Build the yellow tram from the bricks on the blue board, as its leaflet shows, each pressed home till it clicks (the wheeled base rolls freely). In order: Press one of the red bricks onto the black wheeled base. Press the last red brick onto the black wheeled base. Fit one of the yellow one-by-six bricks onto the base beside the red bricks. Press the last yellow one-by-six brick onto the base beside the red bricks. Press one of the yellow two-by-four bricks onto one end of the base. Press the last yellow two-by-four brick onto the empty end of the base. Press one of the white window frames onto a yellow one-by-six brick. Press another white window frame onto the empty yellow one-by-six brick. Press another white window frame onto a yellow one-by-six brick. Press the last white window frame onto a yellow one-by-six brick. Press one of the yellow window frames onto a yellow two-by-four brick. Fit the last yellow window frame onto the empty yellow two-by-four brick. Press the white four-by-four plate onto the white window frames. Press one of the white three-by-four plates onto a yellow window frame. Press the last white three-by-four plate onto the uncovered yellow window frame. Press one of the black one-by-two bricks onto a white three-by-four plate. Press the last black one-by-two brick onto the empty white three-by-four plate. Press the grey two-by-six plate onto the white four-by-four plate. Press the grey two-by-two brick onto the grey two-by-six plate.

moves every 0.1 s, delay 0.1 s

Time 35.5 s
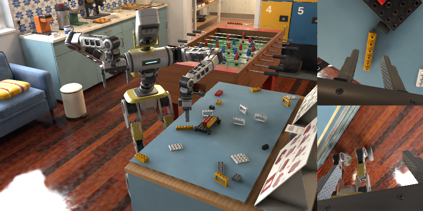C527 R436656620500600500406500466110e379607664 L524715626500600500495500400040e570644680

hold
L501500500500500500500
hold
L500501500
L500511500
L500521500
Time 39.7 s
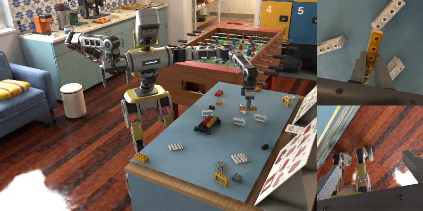C527 R436655620500600500406500466110e379607664 L613713646500600500481500402015e596650716

B500500495
B500500483
L499499499 B500500466
R498500500 L498499498 B500500451
B500500441
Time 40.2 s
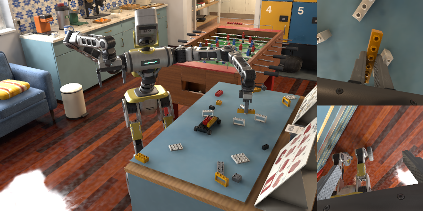C527 R428655623500600500404500473110e376607669 L607713636500600500473500404015e595650709

L499500499 B500500438
B500500440
B500500448
B500500461
R501500500 L501500501 B500500478
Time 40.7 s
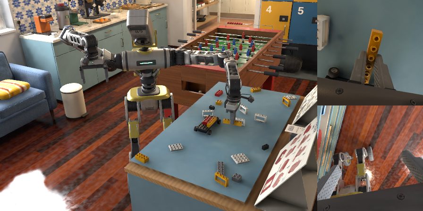C527 R405655634500600500400500495110e364607691 L582713608500600500453500412015e586650681

L502500501
L502500501
R501500500
hold
hold
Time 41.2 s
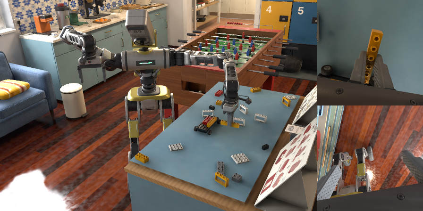C527 R403655636500600500400500497110e363607695 L580713605500600500451500413015e585650677

L501497501
L502498502500499500500
L503516502
L503534502500499500500
L502535502
L501526501
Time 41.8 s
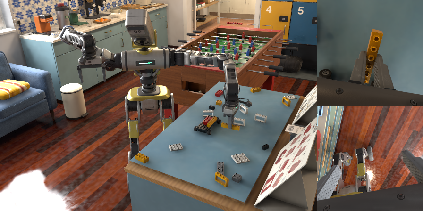C527 R403655636500600500400500497110e363607695 L581720606500600500452500412015e585652677

L500515501
L500507500
L501504500
hold
L500501500
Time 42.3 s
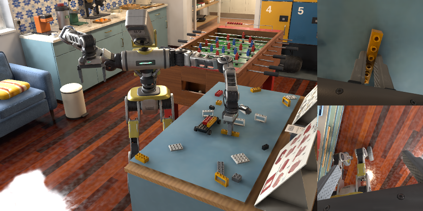C527 R403655636500600500400500497110e363607695 L581728607500600500452500412015e585655677

L499501500
hold
hold
L500500500500500500517
hold
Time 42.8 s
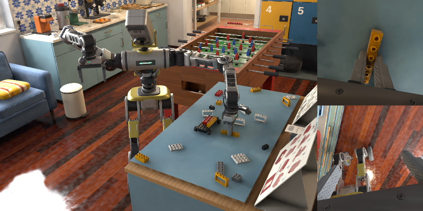C527 R403655636500600500400500497110e363607695 L581728607500600500452500412015e585656677

hold
hold
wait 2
L500487500500505500540
L500474500500511500540
L500474500500521500540
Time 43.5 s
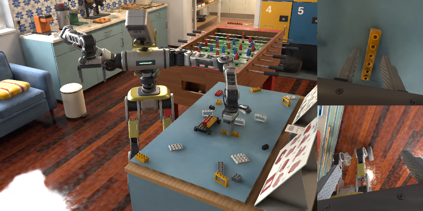C527 R403655636500600500400500497110e363607695 L581724607500600500447500415055e585655677

L500481500500530500540
L501488500501535500500
L500493500500536500500
L499495500500536500500
L500496501500536500500e500496500
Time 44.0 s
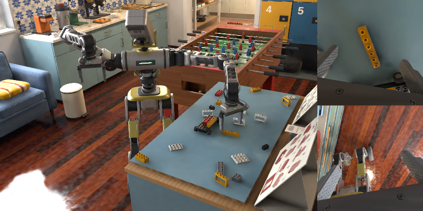C527 R403655636500600500400500497110e363607695 L581716607500600500409500460110e586652678

L500497500500537500500
L500497500500537500500
L500498500500535500500
L500501500500532500500
L500506500500525500500
